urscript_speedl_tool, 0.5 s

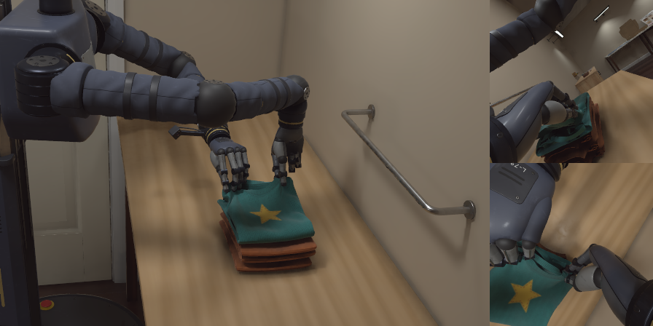R 145 749 1369, 8 74 -67, -9 67 74, 0, tips 14 39 125, 25 49 125, 6 48 126, -10 43 56, -22 42 51. L 13 751 1330, 21 74 -64, -24 67 70, 0, tips 14 -44 125, 21 -55 127, 1 -51 125, -13 -48 122, -28 -49 109. Camera 864, 3 46 89, 100 -7 0

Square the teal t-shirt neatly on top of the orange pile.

speedl(in_tool([0.002, 0.010, -0.013, 0.00, 0.00, 0.00]), a=5) # right
rq_move(255) # right
set_thumb([0.000, 0.000, 0.000]) # right
set_index([0.000, 0.000, 0.000]) # right
set_middle([0.000, 0.000, 0.000]) # right
set_ring([0.000, 0.000, 0.000]) # right
set_little([0.000, 0.000, 0.000]) # right
speedl(in_tool([0.000, 0.010, -0.013, 0.00, 0.00, 0.00]), a=5) # left
rq_move(255) # left
set_thumb([0.000, 0.000, 0.000]) # left
set_index([0.000, 0.000, 0.000]) # left
set_middle([0.000, 0.000, 0.000]) # left
set_ring([0.000, 0.000, 0.000]) # left
set_little([0.000, 0.000, 0.000]) # left
